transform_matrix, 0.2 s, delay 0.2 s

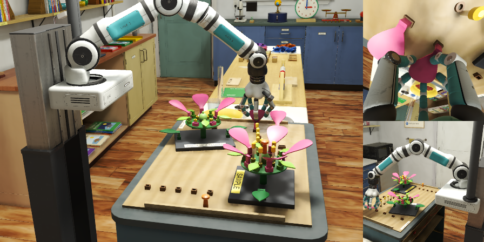R 669 307 78, 0 26 -97, -95 31 8, 61, tips 0 -38 146, 34 -11 146, 23 31 146, -23 31 146, -37 -12 146. Base. Camera 770 -1396 634, -23 92 -33, 97 23 -3
matrix: -0.318 -0.948 0.005 0.669 -0.916 0.308 0.256 0.307 -0.244 0.077 -0.967 0.078; gripper: 0.061; thumb: 0.000 -0.038 0.146; index: 0.034 -0.011 0.146; middle: 0.023 0.031 0.146; ring: -0.023 0.031 0.146; little: -0.037 -0.012 0.146
base: 0.000 0.000 0.000

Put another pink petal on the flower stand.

matrix: -0.318 -0.948 0.005 0.669 -0.916 0.308 0.256 0.307 -0.244 0.076 -0.967 0.094; gripper: 0.046; thumb: 0.000 -0.037 0.146; index: 0.033 -0.011 0.146; middle: 0.021 0.029 0.145; ring: -0.021 0.029 0.146; little: -0.035 -0.011 0.145
